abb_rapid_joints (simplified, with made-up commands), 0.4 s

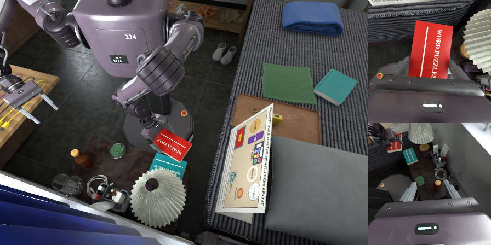R joints 72 131 -80 138 -42 35 -124, 307 -326 355, 40 58 -71, 82 -57 0, 70. L joints 109 -9 -132 121 -72 -2 96, 321 127 182, 22 46 -86, 90 -45 0, 100. Torso joints 509. Base. Camera 696 237 973, -51 -3 -86, -4 100 -1
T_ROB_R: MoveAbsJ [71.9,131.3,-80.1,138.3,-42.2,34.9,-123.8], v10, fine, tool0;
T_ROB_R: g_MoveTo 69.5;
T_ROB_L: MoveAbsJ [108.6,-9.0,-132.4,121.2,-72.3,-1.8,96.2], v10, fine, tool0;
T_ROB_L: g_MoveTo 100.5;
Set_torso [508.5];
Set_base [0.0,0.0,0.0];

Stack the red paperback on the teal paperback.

T_ROB_R: MoveAbsJ [71.9,131.4,-80.1,138.4,-42.2,35.0,-123.8], v10, fine, tool0;
T_ROB_L: MoveAbsJ [89.3,-12.8,-136.6,91.5,-73.4,-2.2,91.0], v300, fine, tool0;
T_ROB_L: g_MoveTo 91.0;
Set_base [0.0,-0.1,0.0];
